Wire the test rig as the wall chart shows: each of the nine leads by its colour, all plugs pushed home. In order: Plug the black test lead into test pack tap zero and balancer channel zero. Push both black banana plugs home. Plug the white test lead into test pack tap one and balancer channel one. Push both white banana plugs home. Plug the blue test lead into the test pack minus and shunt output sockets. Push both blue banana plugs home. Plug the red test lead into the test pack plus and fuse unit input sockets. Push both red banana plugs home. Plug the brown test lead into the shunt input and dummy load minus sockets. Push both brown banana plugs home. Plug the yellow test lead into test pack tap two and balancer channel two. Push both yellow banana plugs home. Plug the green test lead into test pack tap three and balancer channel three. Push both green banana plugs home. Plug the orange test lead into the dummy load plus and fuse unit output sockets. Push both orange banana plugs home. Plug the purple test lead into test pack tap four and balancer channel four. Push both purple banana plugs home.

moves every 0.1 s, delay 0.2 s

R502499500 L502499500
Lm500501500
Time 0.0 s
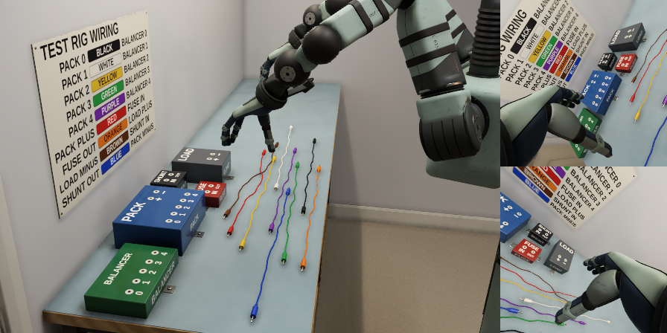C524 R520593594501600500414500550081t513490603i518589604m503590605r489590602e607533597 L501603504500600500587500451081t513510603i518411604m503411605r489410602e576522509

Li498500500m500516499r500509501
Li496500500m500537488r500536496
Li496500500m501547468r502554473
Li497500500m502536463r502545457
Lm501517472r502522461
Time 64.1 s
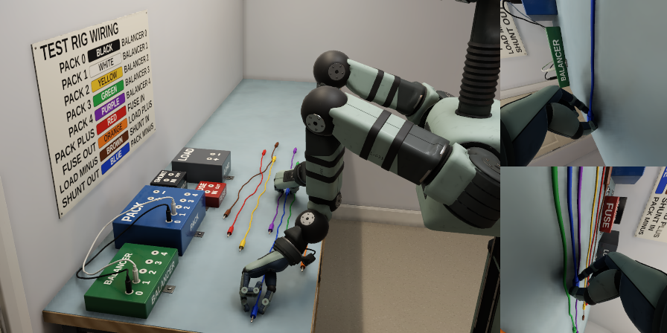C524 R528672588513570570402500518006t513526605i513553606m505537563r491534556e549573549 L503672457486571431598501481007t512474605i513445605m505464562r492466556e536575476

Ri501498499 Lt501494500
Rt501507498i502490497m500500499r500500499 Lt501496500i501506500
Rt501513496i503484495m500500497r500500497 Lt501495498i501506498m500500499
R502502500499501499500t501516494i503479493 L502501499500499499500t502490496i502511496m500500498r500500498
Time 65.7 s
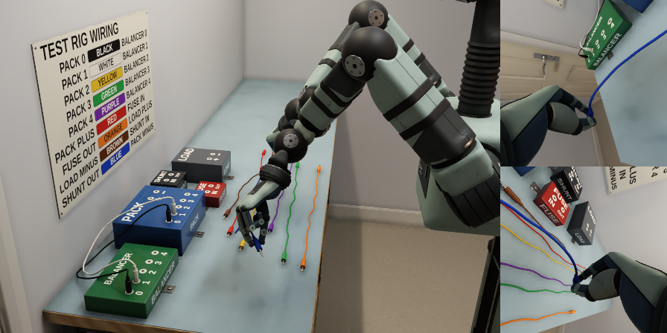C524 R523638576529591529428500570000t512531605i513549607m505537554r491534549e571544556 L503638469515591462593500538000t512469605i513449606m506463556r492465549e551546464

R467472470482504522500m500501499r500501499 L480472525525496513500
R463474470481502523500 L476474525526498514500
R460477470481501523500 L472477524526499514500
R456479470482501523500e493509515 L469479524526500514500
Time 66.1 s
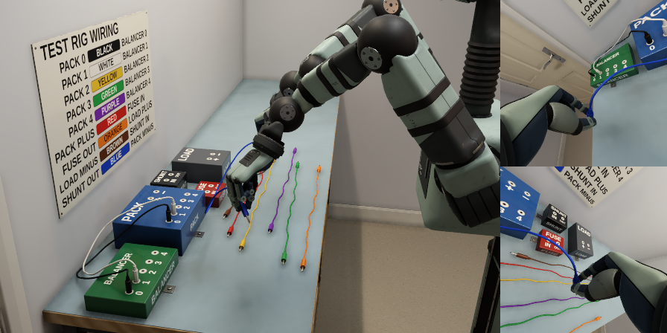C524 R510625563503600501437501578000t512531605i513549607m505537553r491535548e578539561 L496625481501600498588500548000t512469605i513449606m506463556r492465549e555541452

R453482470482500522500 L465482523526500514500t501492498i502508498
R449484471483499522500 L461484522525501514500
R448486474484498520500 L458486519523502513500t501491497i502509497m500499499r500499499
R448489478486497518500 L457489515520503511500t501490496i501511496m500499498r500499498
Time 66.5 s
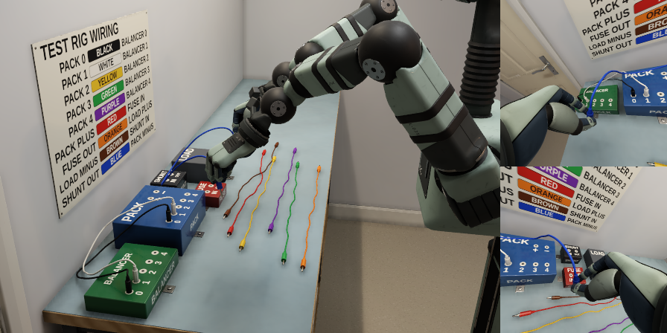C524 R491616549472593475438502578000t512531605i513549607m505538553r491536547e576542567 L482616492482592534587499549000t512469605i513449606m506463556r492465549e552542441

R451492484489495514500 L457492509516504508500t501488496i501512496
R454494489492495510500 L457494505511505506500t501487495i501513495m500500498
R460496494496496506500 L461496501506505504500t501485495i502514495
R467497497498497503500 L467497499503503502500t502488496i502512496
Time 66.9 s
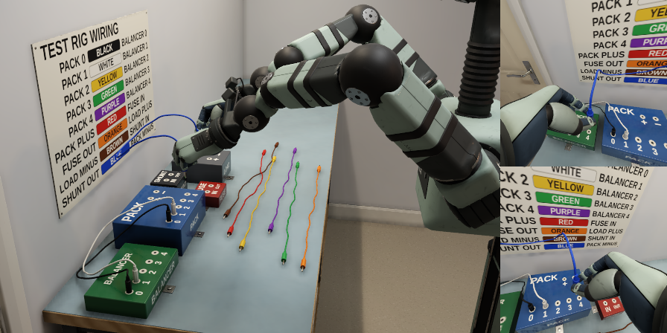C524 R468611539452576456434502575000t512531605i513549607m505538553r491536547e567550568 L463611499471575560589499545000t512469604i513450606m506462554r492464548e544550435

R481498499 L481498498t502489496i502511496
Lt501493498i501507498
Lm500500501
L503498500500500501500r500500501
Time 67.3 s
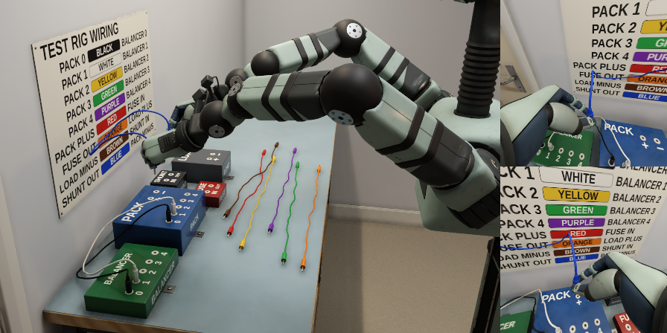C524 R454610537451571450431502572000t512531605i513549607m505538553r491536547e560557565 L449610499472570565591499541000t512469605i513450606m506462553r492464547e539556436

Lm500500502
hold
hold
hold
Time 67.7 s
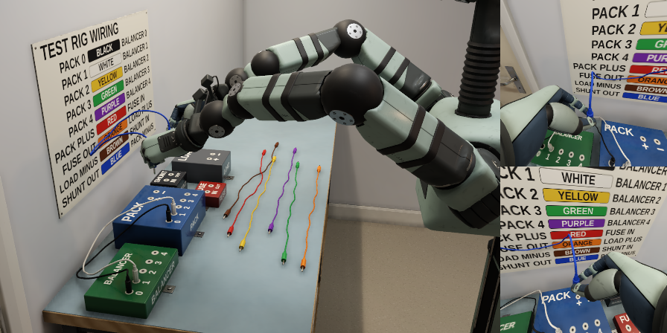C524 R454610537450571450431502572000t512531605i513549607m505538553r491536547e560557565 L449610499471570565591499541001t512469605i513449606m506462554r492464548e539556436

hold
hold
hold
R502500501
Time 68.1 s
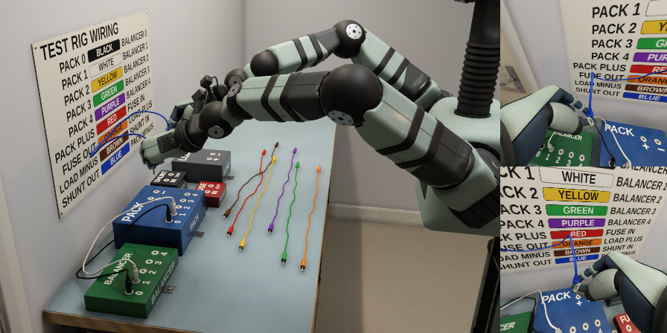C524 R454610537451571450431502572000t512531605i513549607m505538553r491536547e560557565 L449610499471570565591499541001t512469605i513449606m506462555r492464548e539556436

hold
hold
hold
B501497500
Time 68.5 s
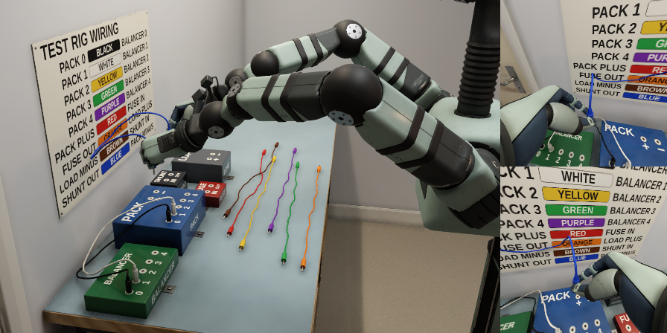C524 R454610537451571450431502572000t512531605i513549607m505538553r491536547e560557565 L449610499471570565591499541001t512469605i513449606m506462555r492464548e539556436

R501499500 B503487500
B506473500
B509459500
B511448500
B513441500
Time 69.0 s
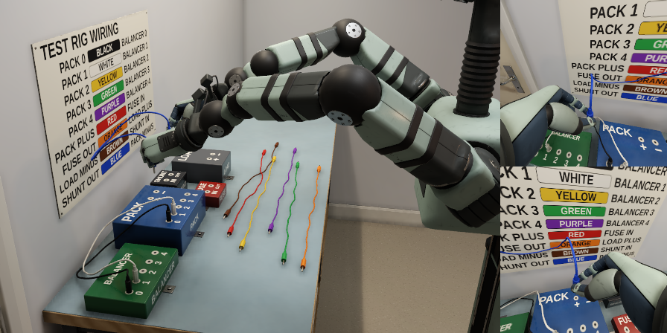C524 R454610543451572451431502572000t512531605i513549607m505538553r491536547e560557575 L449610505471570566591499541001t512469605i513449606m506462555r492464548e538556446

B513438501
B513440501
B512444501
R502498497 B510453500
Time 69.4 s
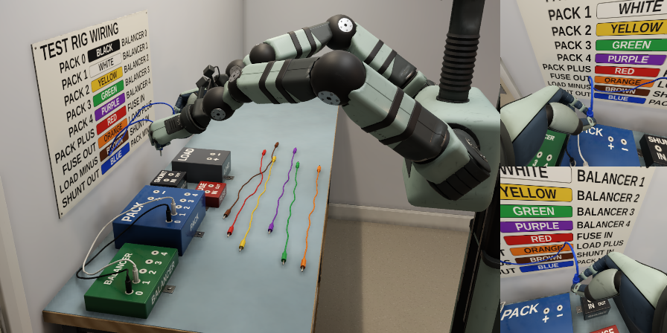C524 R453610567451571450431502572000t512531605i513549607m505538553r491536547e559557594 L449610529471570565591500541001t512469605i513449606m506462555r492464548e538556465

B508464500
B505478500
hold
hold
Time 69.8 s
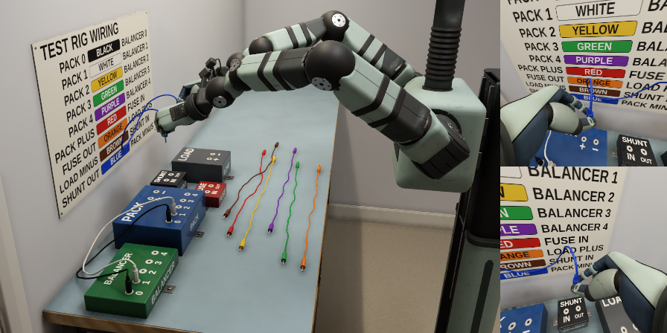C524 R453610588451571450431503572000t512531605i513549607m505538553r491536547e559557614 L448610550471571565591500541001t512469605i513449606m506462555r492464548e538556485

hold
hold
R501500505500500500500
hold
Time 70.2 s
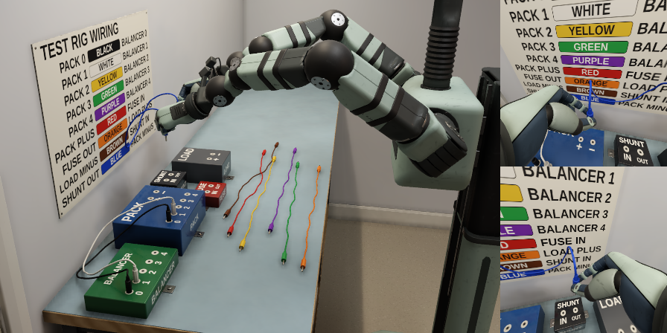C524 R453610587451571450430502572000t512531605i513549607m505538553r491536547e559557616 L448610549471570565591499541001t512469605i513449606m506462555r492464548e538556487

hold
hold
R502499498
hold
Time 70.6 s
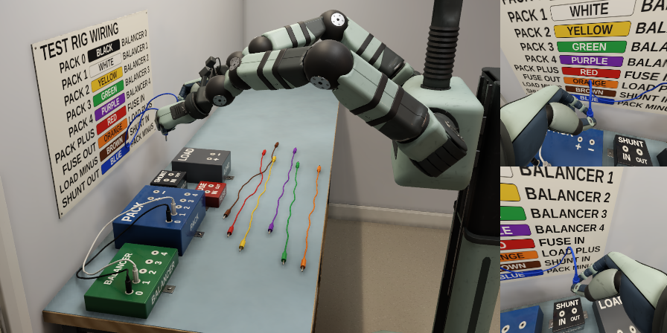C524 R453610589451571450430502572000t512531605i513549607m505538553r491536547e559557616 L448610551471570565591499541001t512469605i513449606m506462555r492464548e538556487

hold
R494506504500488501500 L493505502500512501500
R487513506501476501500 L485512503500524501500
R484523507501472501500 L481520501500528501500
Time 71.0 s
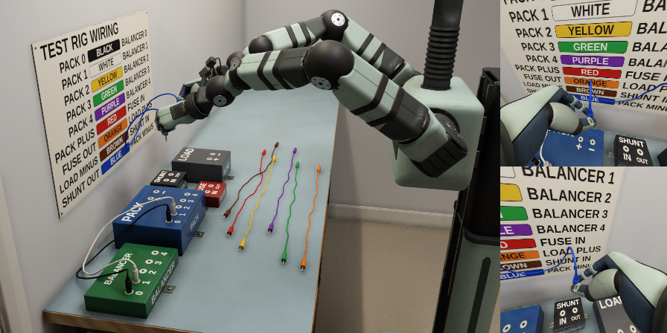C524 R453610589451571450430502572000t512531605i513549607m505538553r491536547e559557616 L448610550471570565591499541001t512469605i513449606m506462555r492464548e538556487

R486529505501474502500 L483525501500526501500t500493498
R490535504501478502500 L488531501500522501500t500492497i501509497
R494538503501483502500 L493534501500518501500t500493498i501508498
R497539502500489501500 L497534501500511501500t501493498
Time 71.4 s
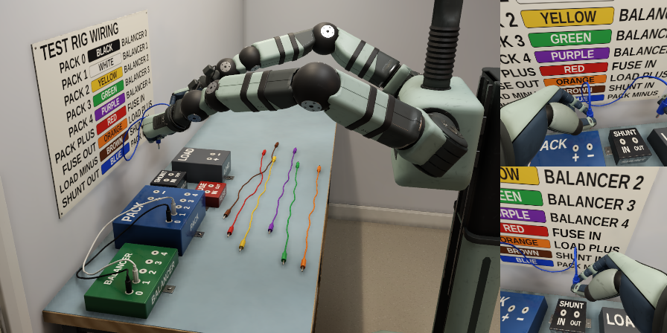C524 R447619590470572437410500544000t512531605i513549607m505538553r491536547e554568623 L442618552495570571600500507001t512469605i513449606m506462555r492464548e531568485

R499536501 L498532501
R501531501 L500528501500501500500
R501526500 L501524500
R501521500 L501519500
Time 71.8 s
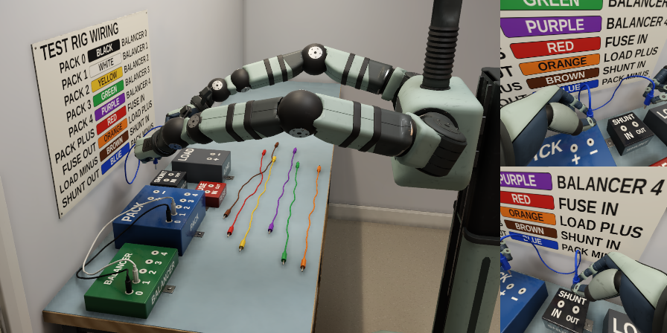C524 R445635591480571433404499527000t512531605i513549607m505538553r491536547e549583624 L439632552507570571599501490001t512469605i513449606m506462555r492464548e526581487

R502517499 L501515500
R502510500 L502508500
L502502500
hold
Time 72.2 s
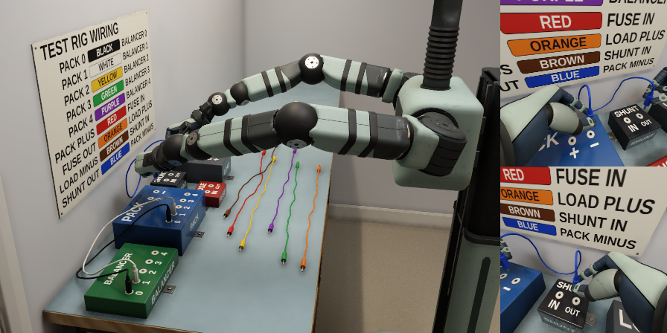C524 R445645591480571433404499528000t512531605i513549607m505538553r491536547e547590624 L439641552507570571599500489001t512469605i513449606m506462555r492464548e524587488

hold
Rt503516494i503482493
hold
hold
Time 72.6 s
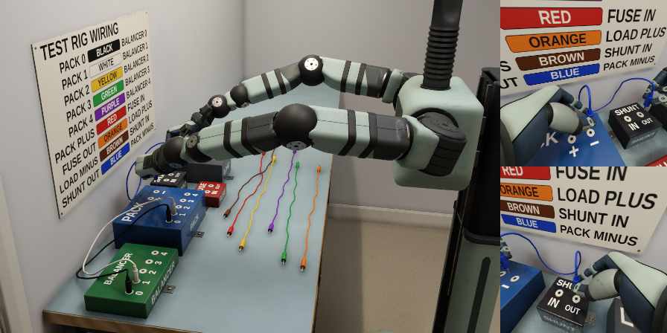C524 R445645591480571433404499528000t512531605i513549607m505538553r491536547e547590624 L439641552507570571599501490001t512469605i513449606m506462555r492464548e524587488

R503499500
hold
hold
hold
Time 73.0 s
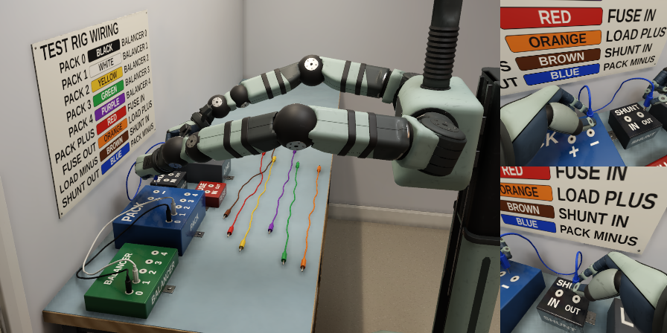C524 R445645591480571433404499528000t514531605i513549606m505538553r491536547e547589624 L439641552507570571599501490001t512469605i513449606m506462555r492464548e524587488

R501506501501500503500t500516494 L501505501
R500512502502500506500 L500512502
R500513501 L501513502
R501508501500500502500 L501509501
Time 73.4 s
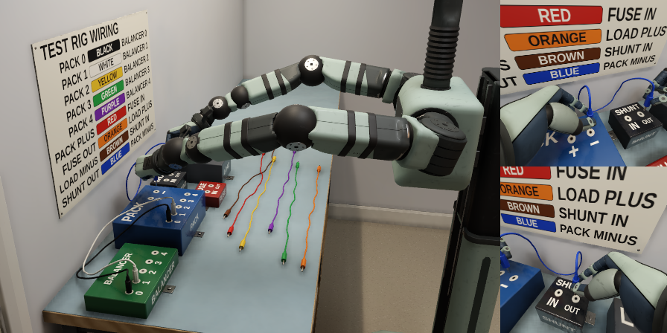C524 R445647591478571433404496528000t514531605i513549606m505538553r491536547e547590624 L439643552507570571599501490001t512469605i513449606m506462555r492464548e524587488

R502506500 L502506500
R503505500 L502505499
R502502499 L502502500
L502500500
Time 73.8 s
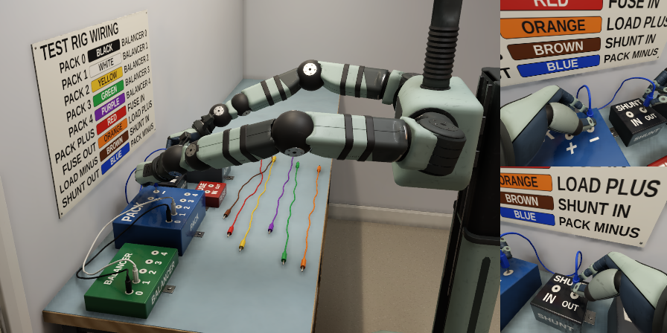C524 R444651591476571434404493528000t513531605i513549606m505538553r491536547e547594624 L439647553507570571599501490001t512469605i513449606m506462555r492464548e523591489

hold
hold
hold
L502500499
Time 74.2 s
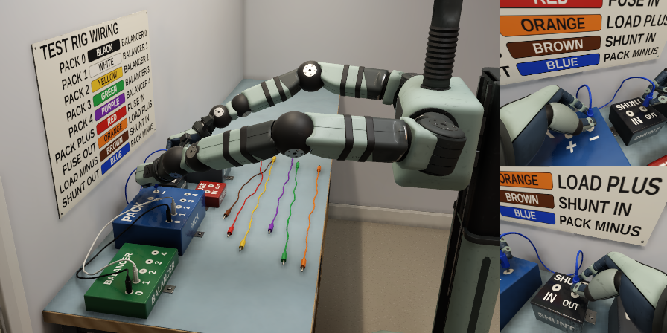C524 R444651591476571434404493528000t513531605i513549606m505538553r491536547e547594624 L439648553507570571599501490001t512469605i513449606m506462555r492464548e523591490

R502500500 L502501499
R502502500 L502502499
R502503500 L502503500
R501503500 L502503500t501492498i502509497
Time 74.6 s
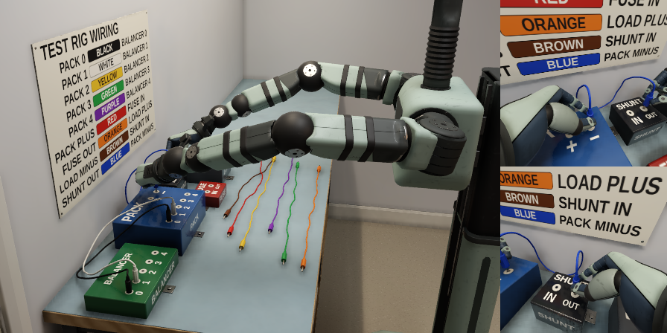C524 R444652591476571434404493528000t513531605i513549606m505538553r491536547e547594624 L439648553507570571599501490001t512469605i513449606m506462555r492464548e523591489

R501504500 L502504500t501490497i502510496m500500499
R502504500 L501505500500500500500t501489497i502511496r500500499
R502504500 Lt500487496i501512496
Lt500485495i502513495m500500499
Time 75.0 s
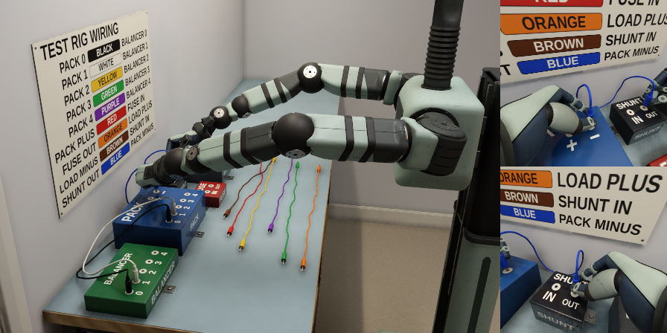C524 R444652591476571434404493528000t514531605i513549606m505538553r491536547e546595624 L439648552507570571599501490001t513470605i514450605m506462554r492464548e523592489

Li502514495
Lm500500499
hold
R502503499
